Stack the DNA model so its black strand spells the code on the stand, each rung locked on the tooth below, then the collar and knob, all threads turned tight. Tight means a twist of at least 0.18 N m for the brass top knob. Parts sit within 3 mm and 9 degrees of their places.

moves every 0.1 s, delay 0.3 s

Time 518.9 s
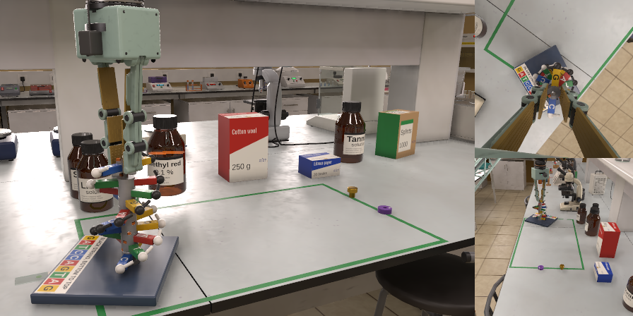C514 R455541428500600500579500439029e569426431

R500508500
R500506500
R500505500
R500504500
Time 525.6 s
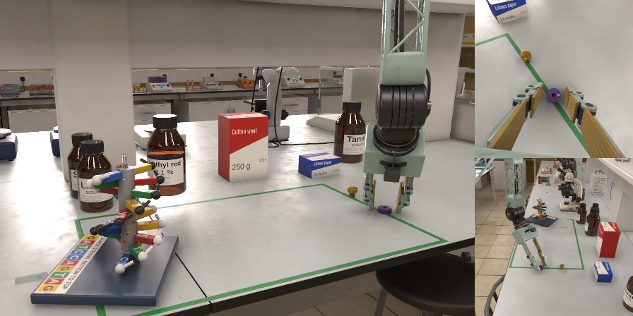C514 R596588504519578559595500470052e586404453

R500500501500500500460
R500500500
R500500500500500500460
R500500500500500500490
R500500500500500500490
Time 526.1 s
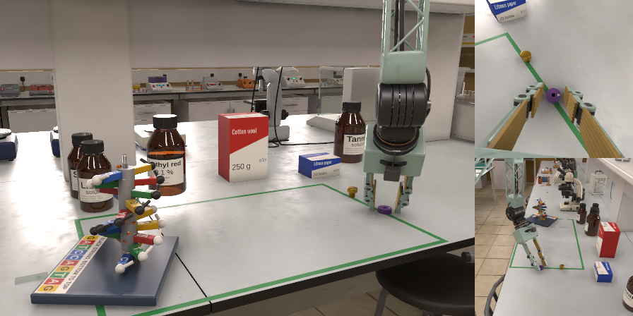C514 R596588504518579559595500470043e587404454

R500500500500500500490
hold
hold
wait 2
R497491499500498501500
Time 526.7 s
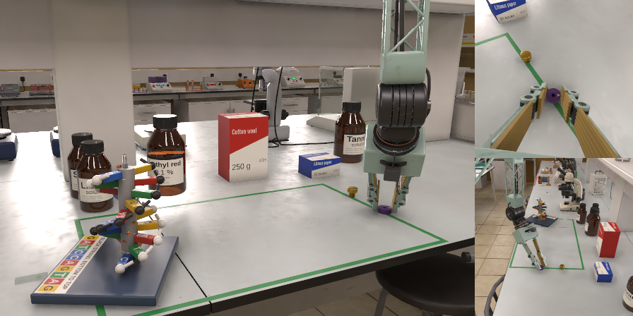C514 R596588504518579559595500470033e587404454

R493480497500496502500
R482470492500489502500
R470467487500482501500
R458467483500476500500
R452469480500472500500
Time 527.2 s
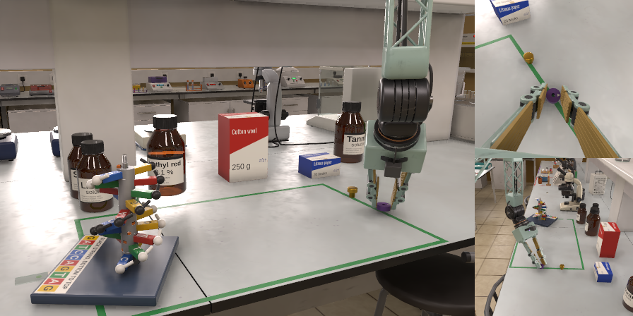C514 R595585504516579559596501473033e590400453

R449471478499470499500
R448473477499468499500
R447474477498468499500
R446475476498468499500
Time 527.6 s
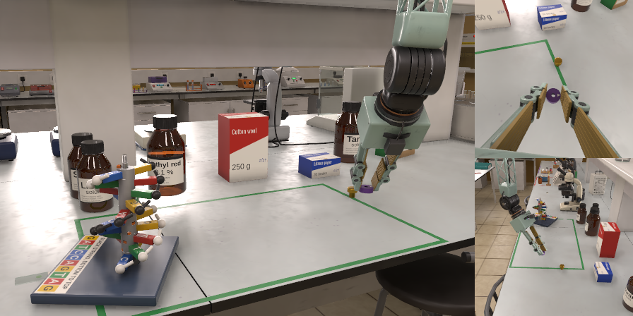C514 R580571497497580561600501504033e602387444

R447475475498468498500
R447476475498468498500
R447477475497468498500
R446477474497468498500
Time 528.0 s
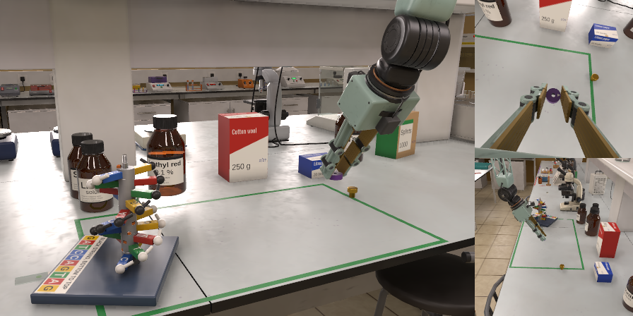C514 R558560488475581553588497547033e612379441

R447477473497468498500
R446478473496468498500
R446478473496467499500
R446477472495466499500
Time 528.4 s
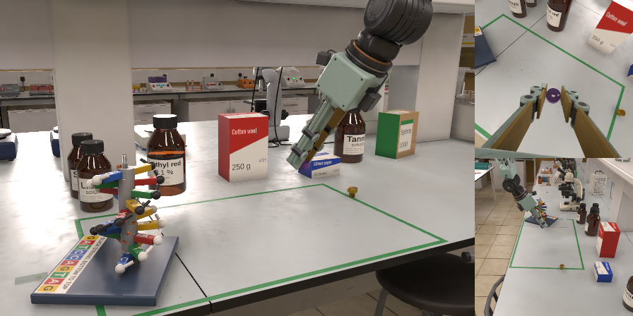C514 R536551477459584537560494580033e620373442

R450478474495468500500
R452476475495470501500
R449475474495470503500
R446479470494465504500
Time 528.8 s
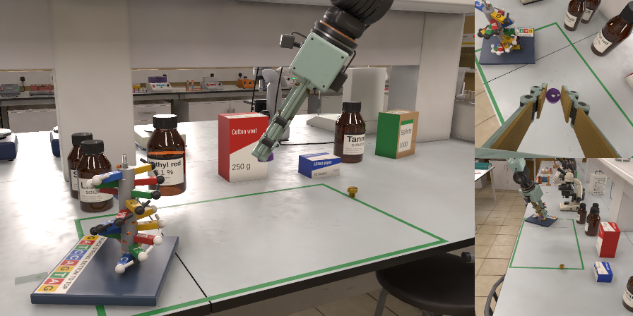C514 R515544466451586513518495598033e621373446

R442480468493460504500
R442482467492457505500
R445485467492458506500
R450488468492462507500
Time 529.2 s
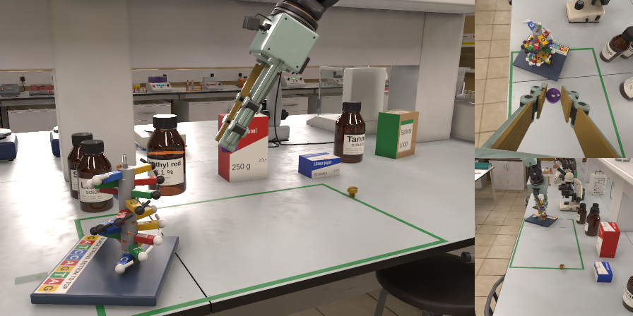C514 R496536455451586487474500596033e616377451

R455491471493466507500
R459495474494469506500
R461499476495472505500
R467505480496479504500
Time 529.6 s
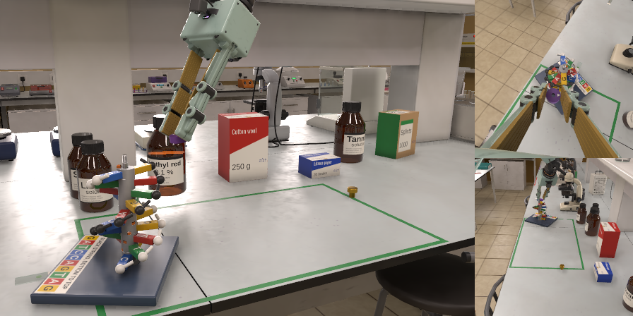C514 R474529441466583456424504565033e598393458

R476509485497488504500
R487509491498495503500
R495505497
hold
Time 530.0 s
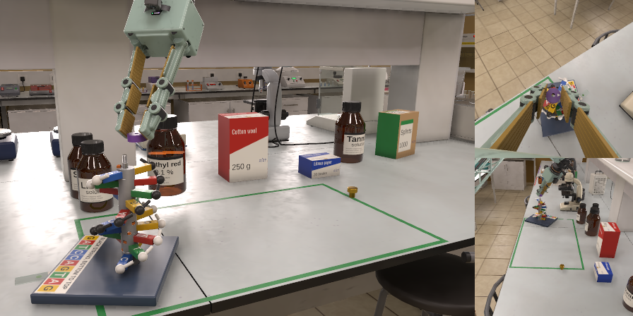C514 R458528432484580443405502530033e579414459

hold
R500502500
R500506500500500500500
R500510500
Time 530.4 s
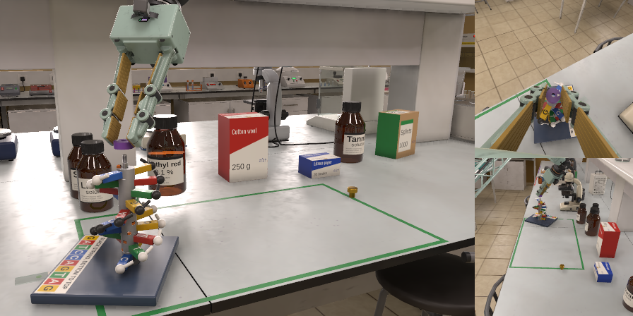C514 R455530429485579441403500525033e576419459

R500510500
R500509500
R500509500
R499510500
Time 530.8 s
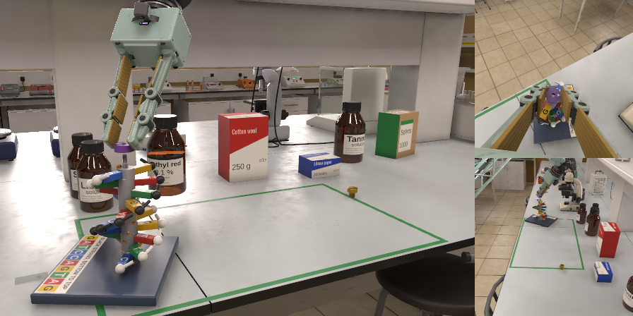C514 R455532429484579441403500525033e575420459

R499509500
R500508500
R500508500500500501500
R500508500
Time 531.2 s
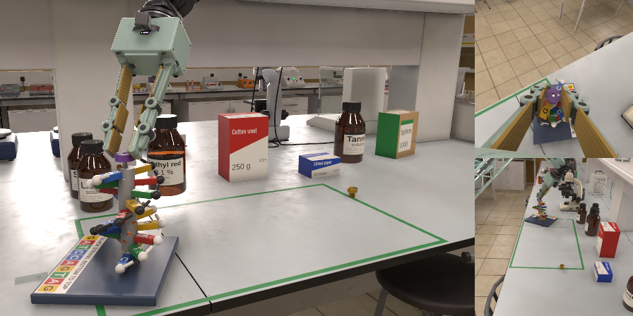C514 R455536429484579440403500525033e574422460

hold
hold
hold
R500497500
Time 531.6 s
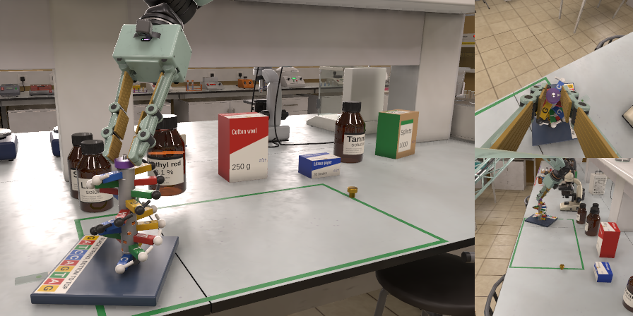C514 R455538429483578440403499526033e574422460

R500494500
hold
R500499500
R500504500
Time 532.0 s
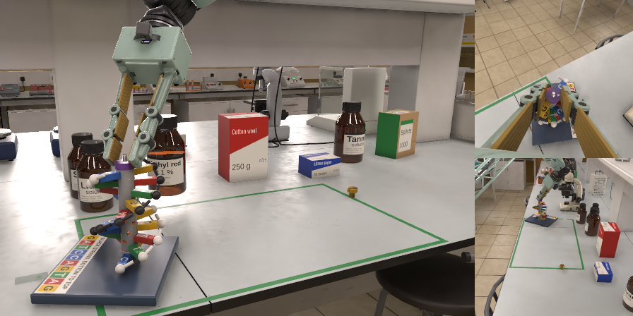C514 R455539429484579440403499525033e574423460

R500507500
hold
R500502500
hold
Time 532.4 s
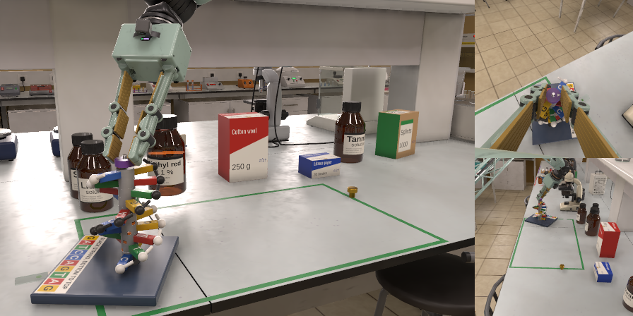C514 R455539429484579441403499525033e574422460

hold
R500502500500499499515
hold
hold
hold
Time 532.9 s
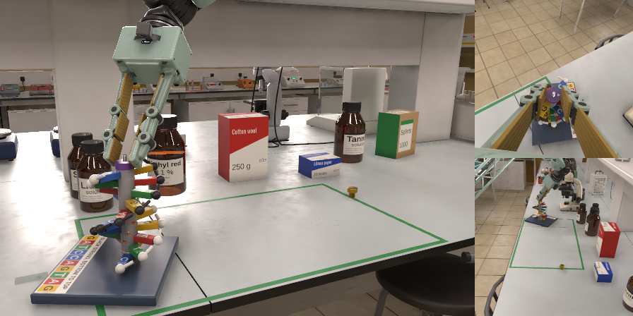C514 R455539429484578440403499525033e574423460

R502495504501501501500
R505489510501502501500
R514484520501504500500
R525486531502506499500
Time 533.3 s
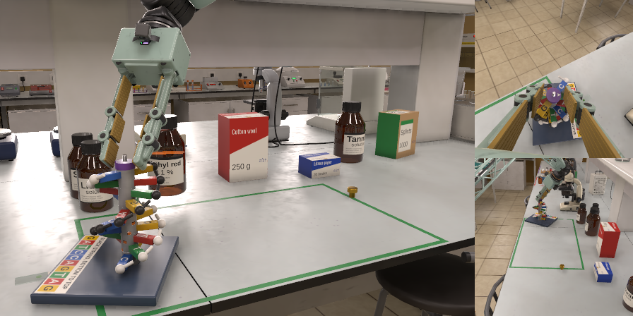C514 R455540429485579440403500524048e573424460

R535492539503507497500
R543498543504508496500
R546505543506509494500
R548508542507509493500
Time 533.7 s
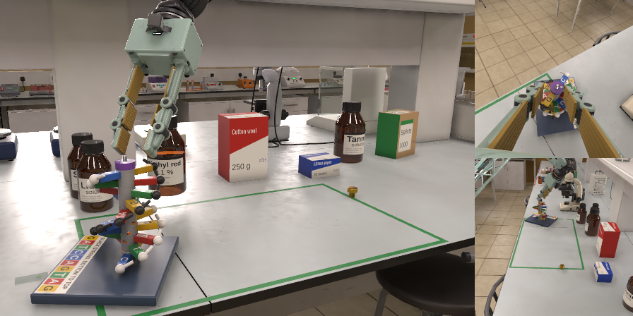C514 R460535437481579442405499530048e580415463

R549508542507508493500
R549510541507508493500
R550511540508508492500
R551512538509508491500
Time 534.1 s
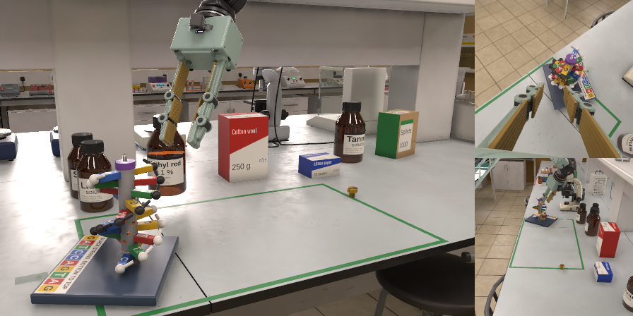C514 R479536455478583450410502543048e593401469

R550513539509509491500
R550513539509509492500
R550514539510509492500
R550514538510508491500
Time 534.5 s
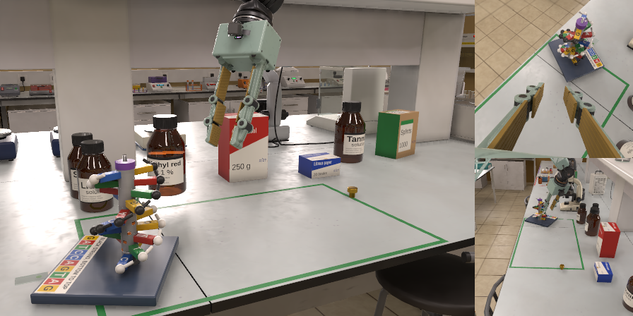C514 R500540471478589460416504554048e604391473

R550515538509508491500
R550515539509509492500
R550516538509509492500
R550516537509509492500
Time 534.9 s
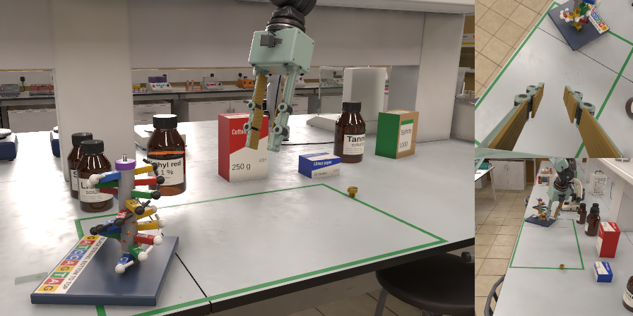C514 R520546487481594473425504566048e614384476

R550517538508509492500
R550517538508509493500
R550518537508509493500
R550519536507510494500
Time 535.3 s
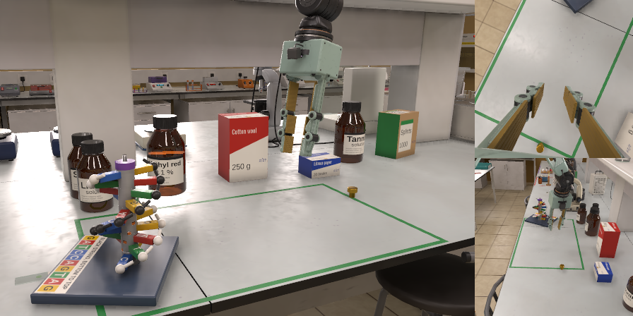C514 R541552503487598484435503576048e621380480

R549521536506510494500
R548523536506509494500
R542525532505508495500
R535527525504507495500
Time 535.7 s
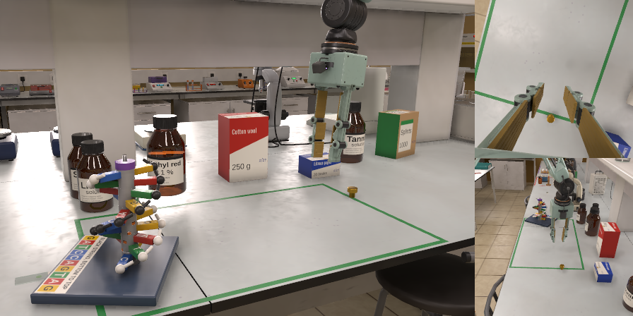C514 R562559518491599494446500584048e627379487

R523526517502505495500
R511522509
R504515504501501497500
hold
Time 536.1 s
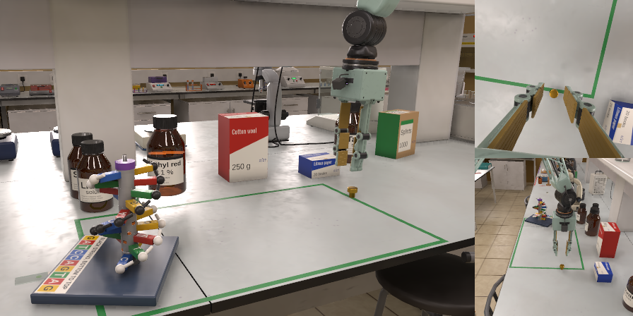C514 R580569531496600499456499590048e629382496

hold
R500500500
hold
hold
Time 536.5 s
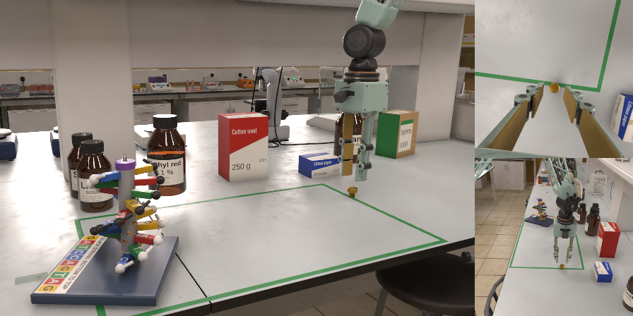C514 R583576533499600499459500591048e626386500

R500508500
R500516501
R500521501
R500518501
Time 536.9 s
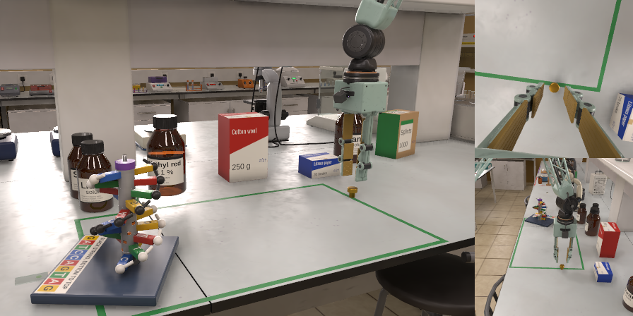C514 R583576533500600500458500591048e626386500

R501514500
R500511500
R500507500
R500504500
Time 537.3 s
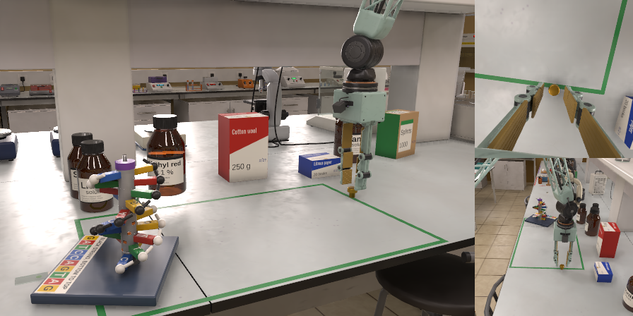C514 R583583534500600500458500591048e622391504

hold
R500500500
R500500500500499500460
R500500500500499500460
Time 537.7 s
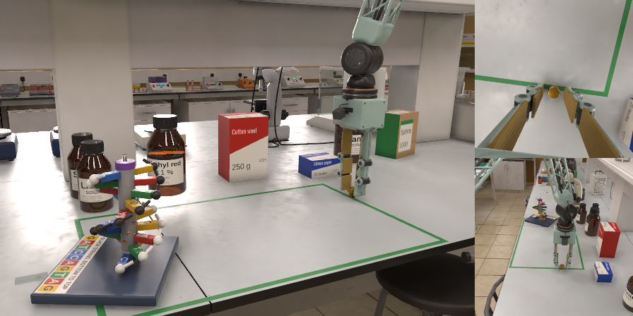C514 R583587534500600500458500591048e620393505

R500500500500500500460
hold
R500500500500500500462
hold
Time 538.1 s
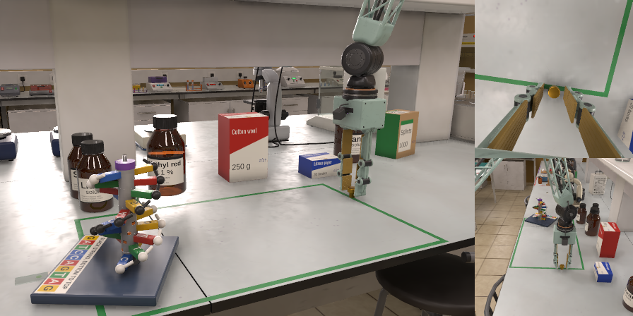C514 R583586534500600500458500591044e620393505

R500500500
hold
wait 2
R497490498501499500500
R493479494501496501500
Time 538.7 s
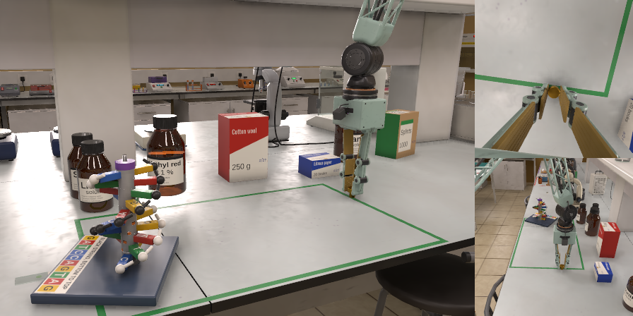C514 R583587534500600500458500591027e620393505

R482469485501490501500
R470466477501483501500
R460468470500478499500
R456470465499475499500
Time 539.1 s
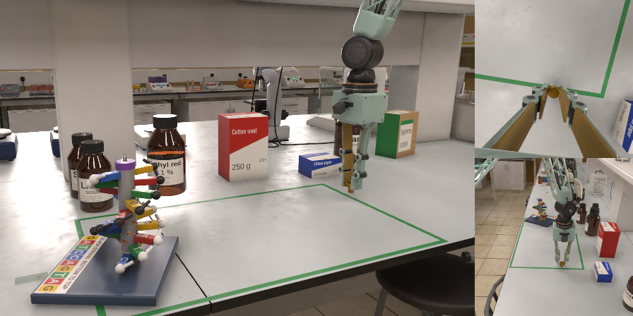C514 R581581532499600501454498589027e621390502

R453474463498473499500
R453475462498473500500
R452477462498473500500
R452478462498473501500
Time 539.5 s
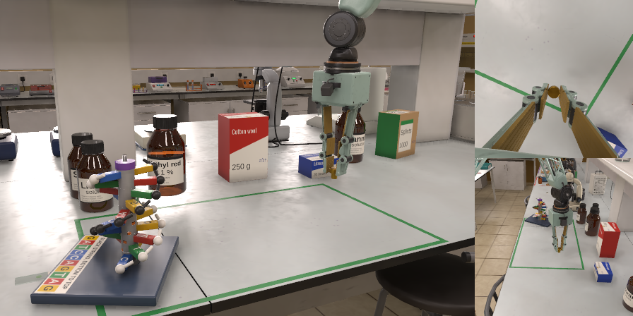C514 R565568519500600502428499570027e620384488

R451479461498472501500
R452479461498472501500
R451480461498472500500
R451480461498473501500
